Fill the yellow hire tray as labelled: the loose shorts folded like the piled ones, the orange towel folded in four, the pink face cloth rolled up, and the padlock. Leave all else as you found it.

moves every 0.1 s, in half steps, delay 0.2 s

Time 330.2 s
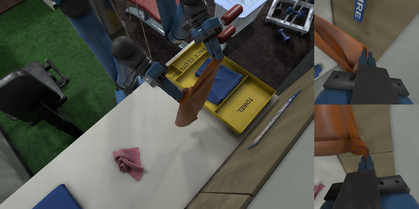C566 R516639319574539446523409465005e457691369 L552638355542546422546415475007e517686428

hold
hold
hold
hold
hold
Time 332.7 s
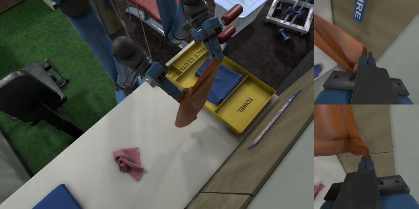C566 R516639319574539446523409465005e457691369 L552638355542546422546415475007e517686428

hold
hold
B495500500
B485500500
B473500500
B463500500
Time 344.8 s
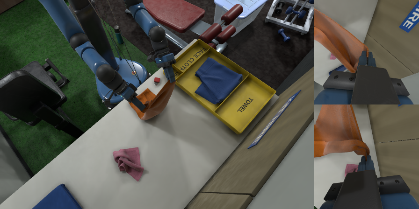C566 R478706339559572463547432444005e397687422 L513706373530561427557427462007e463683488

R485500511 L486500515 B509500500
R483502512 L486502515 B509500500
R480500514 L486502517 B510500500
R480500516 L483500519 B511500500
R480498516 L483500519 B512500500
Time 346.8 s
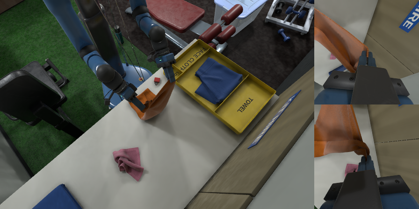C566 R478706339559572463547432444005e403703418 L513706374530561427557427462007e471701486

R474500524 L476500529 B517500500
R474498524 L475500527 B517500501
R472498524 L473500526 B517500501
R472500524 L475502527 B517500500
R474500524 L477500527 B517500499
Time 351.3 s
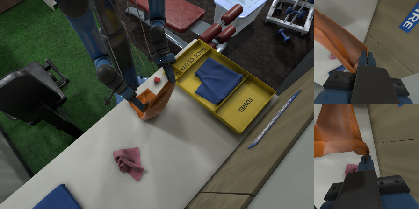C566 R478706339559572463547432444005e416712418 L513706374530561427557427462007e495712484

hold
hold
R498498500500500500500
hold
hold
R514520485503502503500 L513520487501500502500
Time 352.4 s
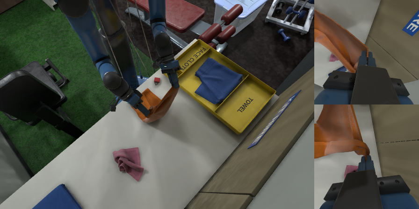C566 R486716331556576466550437441005e419713412 L521716366527565429559431458007e496712480

R531542466505500505500 L532544469505500505500
R531542466505500505500 L532546469505502505500
R533544465507500506500 L535544467505502505500
R533546465506500508500 L535544467505502505500
R533544465504500507500 L535546467505500505500
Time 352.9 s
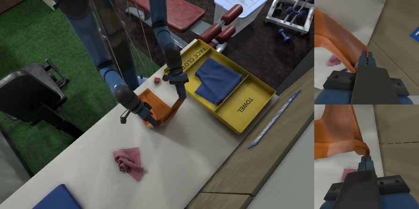C566 R494727323553579470553442439005e425712403 L529727358523569432561435455007e499711472

R531544464505502505500 L533546467505500505500
R531542464505502505500 L532544469505502505500
R531542466505500505500 L534544469505502505500
R533544467504500507500 L534546469505500505500
R530542468504500507500 L532542471505500505500
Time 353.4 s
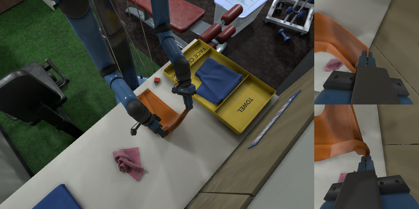C566 R503739314549583474556447436005e431709393 L538739348519574435563440451007e503708462

R517524479 L521526482
hold
R498498500
hold
hold
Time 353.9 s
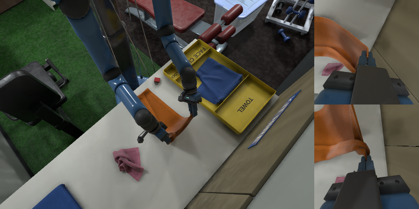C566 R507745309547585476558450435005e435707388 L543745344518575437564442449007e506706457

L500500500
hold
Re500510498 Le500510500
Re501516496 Le500518500
R498496500e503518495 Le500520500
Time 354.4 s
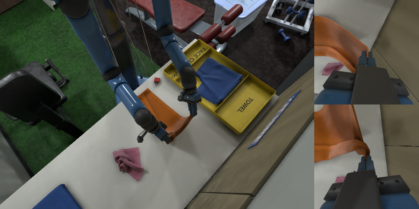C566 R507745309547585476558450435005e435708388 L543745344518575437564442450007e506706456

Re503518495 Le500520500
Re503522495 Le502524499
Re504526493 Le502528499
Re504528493 L502498500e503530497
Re504530491 Le503532497
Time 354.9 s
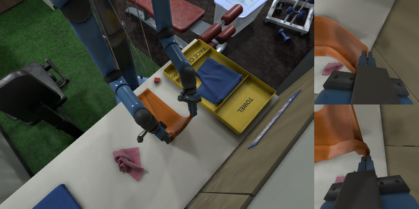C566 R507745309547585476558450435005e436714387 L543745344518575437564442450007e506712456

Re507532489 Le503534495
Re507534489 L500498502e503536495
Re507534487 Le504536493
Re507534487 Le504536491
Re510534486 Le504536491
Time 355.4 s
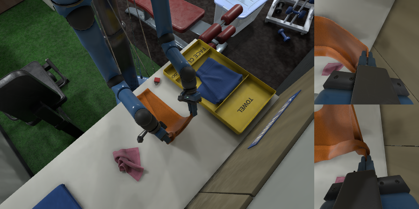C566 R507745309547585476558450435005e438723385 L543745344518575437564442450007e507722454

Re510534484 Le505536489
Re510534484 Le505536489
Re510532484 Le505534489
Re510530484 Le505534487
Re511530482 Le505532487
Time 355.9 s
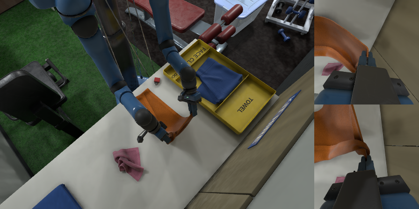C566 R507745309547585476558450435005e440733381 L543745344518575437564442450007e508732451

Re511530482 Le505532487
Re511528482 Le506532485
Re511528482 Le506530485
Re511526482 Le506530485
Re513526480 L500500502e506530485
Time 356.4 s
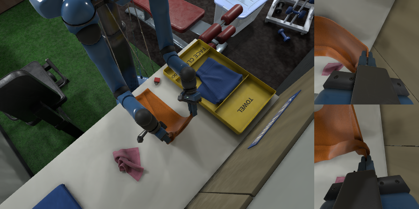C566 R507745309547585476558450435005e443741377 L543745344518575437564442450007e509740447

Re513526480 Le506530483
Re513526480 Le506528483
Re511522482 Le506524483
R498500500e508516485 Le505518487
Re507512489 Le504514491
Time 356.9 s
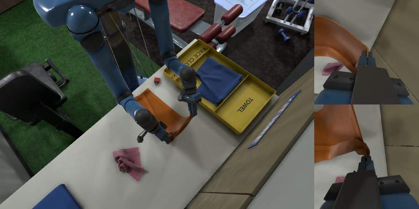C566 R507745309547585476558450435005e446748372 L543745344518575437564442450007e511748442

hold
Re504506493 L500502502e503508497
Le503508497
hold
hold
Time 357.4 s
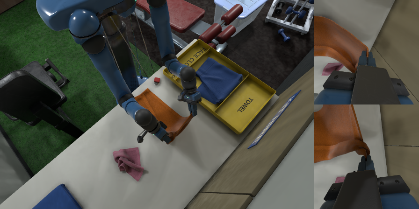C566 R507745309547585476558450435005e448751370 L543745344518575437564442450007e512751440

hold
hold
R512522484501500502500 L515522487501500502500
R528542470505500505500 L529542472503502505500
R533550465505500505500 L535550465505502505500
R531550464503500505500 L535552467505502505500
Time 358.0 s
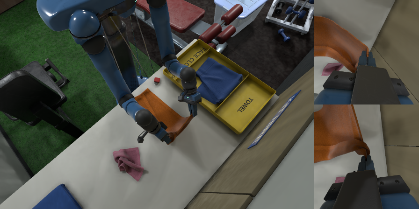C566 R510749306546586478559452435005e449750369 L545749341517576438565444449007e513750439

R528548468503500505500 L532550471502502507500
R527544472503500505500 L529544472501500504500
R525544473503500503500 L527544474501500504500
R525544473503500503500 L527544474503502505500
R523542473503500505500 L526544476
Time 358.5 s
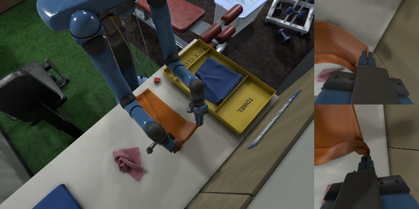C566 R519762298542589481561457433005e452746366 L554762333512579440567449446007e518746436

R523542475503500505500 L524542477501500504500
R520540476 L523542481501500504500
R520540478501500502500 L523540481501500502500
R517538479503500503500 L521538482501500502500
R517538479503500505500 L519538482501500504500
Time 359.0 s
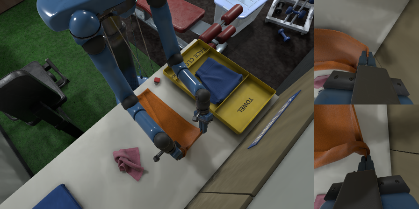C566 R525773291540590484562460432005e456742363 L560773326509581442568452444007e522741431

R517536479 L519540482
R517536481501502502500 L521538482501500502500
R515536481501500502500 L518536484
R514534483501500502500 L516534485500502502500
R512532484501500502500 L515534487
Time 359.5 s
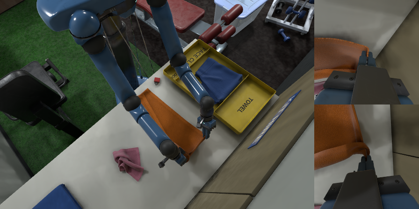C566 R530783287538591486563463431005e460735358 L565782321508582443568454443007e526733426

R512532484501500502500 L515532487500500502500
R512530486501500502500 L515532489
R509528488 L513530491501500502500
R506518493 L507518496
L504504501500498502500
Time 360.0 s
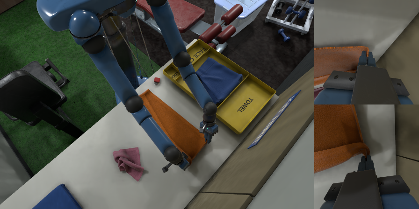C566 R534791283536592488564465431005e465726353 L569792317506582443568455442007e531719418

R498500500
hold
hold
R498500500502500500510 L500502500500500500505
R498500500502500500505
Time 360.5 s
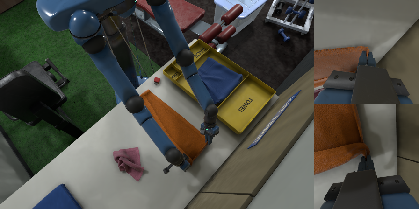C566 R534793282537592487564465431005e465725352 L569793317505582443569456443007e532716417

Le499514506
hold
R500500502500500502503 L500500502500500502508
hold
R500500500 L500500502
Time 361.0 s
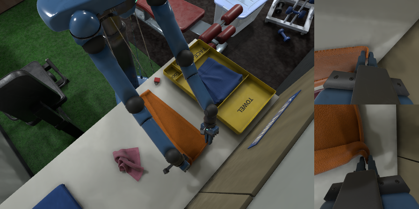C566 R534793282536592488564466431010e465725352 L569793317505582443569456442016e532717417

hold
hold
hold
R500498500498496500500 L500500498499498498500
R498498500491486502500 L503500495494498492500
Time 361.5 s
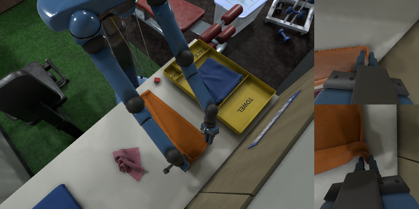C566 R534793282536593488564466431018e465724352 L569793317505582443569456442016e532717417

R497500497487478503500 L506498493490498489500
R497502497485476504500 L511498490488498491500
R494500492483474504500 L513498487486496490500
R494500492483474502500 L514498485486496488500
R492502490485474503500 L514498485488498489500
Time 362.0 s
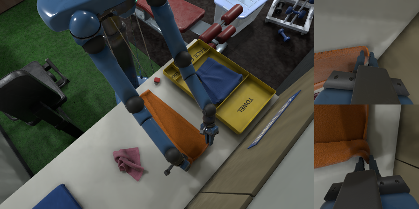C566 R533793281536592484575462446018e464727353 L571793315512577437567447448016e530724420

R490500489485474504500 L514496485488498489500
R491498487485474504500 L513498487488496489500
R490502489485476504500 L508500492488496489500
R489500487485476504500 L505492495492498492506
R489500487483476504500 L500484502500500498500
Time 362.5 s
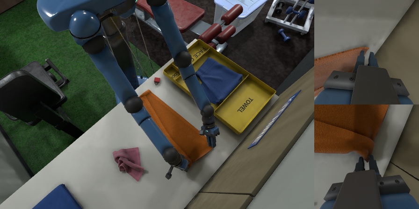C566 R531793278537591480587458473018e462730354 L575793311521568429562435456016e529723419

R489498485482478506500 L499468506505500503512
R488500483482478508500 L494456515509500506500
R486500480482478508500 L493442519511500507511
R484500480484480506500 L493436521511502507500
R483498477484480506500 L490438522509502506506
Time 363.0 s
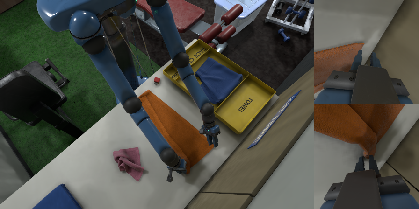C566 R528794274537589473592462500018e460732354 L574785313521570431563436455033e527731424

R481498475482478506500 L488446524509502506500
R479500474484482506500 L486458523511502505503
R474500473 L486470523511500505500
R468498470 L484478525509500504500
R463498464500500500500 L481480528509502506500
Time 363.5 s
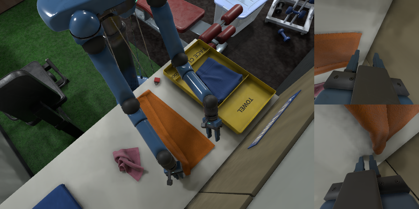C566 R523794267537587467592469522018e457732352 L572770319516577438565444448043e526734427

R465498467 L476480531509502506505
R472498473 L476480533509500504500
R481498483500502500507 L473482537509500504500
R489492495504506499500 L470482538509502504500
R493486504510510500513 L468486540509502504505
